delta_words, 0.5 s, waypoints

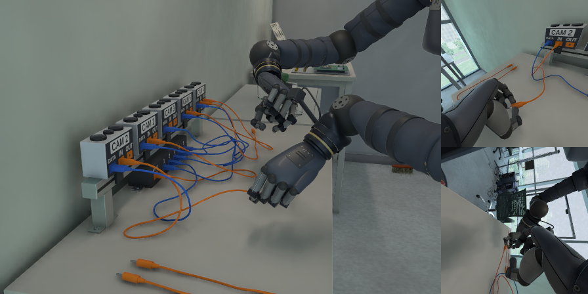R 99 251 878, -44 73 -52, 66 -13 -74, 12, tips 17 28 106, 17 66 107, 7 44 74, -10 40 66, -21 39 59. L 77 340 727, -38 89 27, 67 5 74, 1, tips 18 -35 106, 18 -57 108, 7 -45 64, -10 -42 57, -22 -41 52. Base. Camera 397, 0 31 95, 100 -1 0

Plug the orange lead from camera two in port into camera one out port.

R left 6 down 11 near 20 open 1t500500500i500500500m499500499r500500499l500500500 L left 10 up 29 away 36 tipaway 1 cw 39 close 1t501493497i501506497m500500500r500500499l501500500 B500500500
